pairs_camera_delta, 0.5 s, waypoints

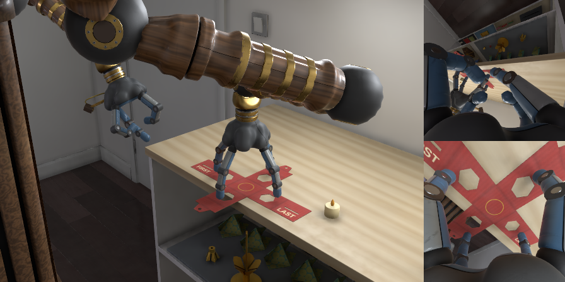R 94 103 1431, 2 91 42, 73 27 -63, 192, tips 0 -106 179, 105 0 179, 0 105 179, -105 0 179. L -190 -14 1498, 44 89 12, -73 28 62, 14, tips 0 0 178, 34 0 132, 0 -34 132, -35 0 133. Base. Camera 725, -2 -91 -42

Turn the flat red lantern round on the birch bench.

R: position x=-1 y=+13 z=+4 rotation rx=+0.1 ry=-0.5 rz=-0.3 thumb thumb_x=+0 thumb_y=+0 thumb_z=+0 index index_x=+0 index_y=+0 index_z=+0 middle middle_x=+0 middle_y=+0 middle_z=+0 ring ring_x=+0 ring_y=+0 ring_z=+0 | L: position x=+0 y=+0 z=+0 grip=-1 thumb thumb_x=+0 thumb_y=+0 thumb_z=+0 index index_x=+0 index_y=+0 index_z=+0 middle middle_x=+0 middle_y=+0 middle_z=+0 ring ring_x=+0 ring_y=+0 ring_z=+0 | base forward=+0 left=+0 turn_left=+0.0
